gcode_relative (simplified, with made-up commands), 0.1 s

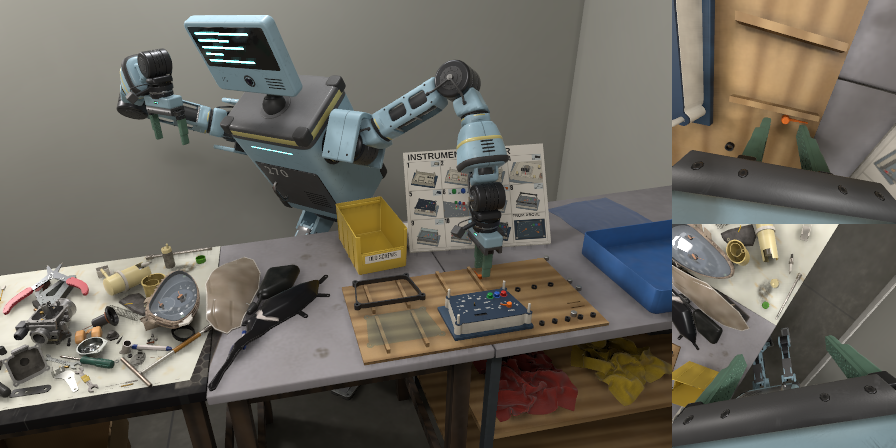R 393 -179 376, 0 0 -100, 0 -100 0, 110. L 111 660 41, 0 0 -100, -70 -71 0, 37. Base. Camera 1243 1065 792, -70 -55 -46, -59 81 -7

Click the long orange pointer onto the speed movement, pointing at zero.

T2 G91 G1 X-0.4 Y0.0 Z-1.4 A0.0 B0.0 C0.0 S19.3
